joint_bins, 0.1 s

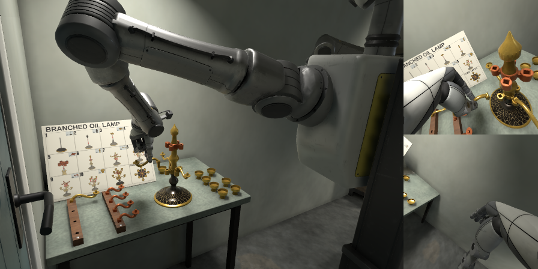R joints 76 71 -50 110 -103 80 -140, 585 -205 406, 0 -7 -100, 96 28 -2, 104, tips 9 -10 133, 25 112 135, 7 113 135, -11 113 131. L joints 53 108 -93 129 35 -28 90, 477 482 189, -4 -19 -98, -97 -25 9, 0, tips 17 -41 134, 17 -60 136, 7 -49 67, -11 -47 60. Torso joints 732. Base. Camera -397 569 543, 91 -30 -28, -30 -95 5

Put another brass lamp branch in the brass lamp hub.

128 128 128 128 128 128 128 255 128 128 128 128 128 128 128 128 128 128 128 128 129 126 129 130 129 124 127 0 128 128 128 128 128 128 128 128 128 128 128 128 128 128 128 128
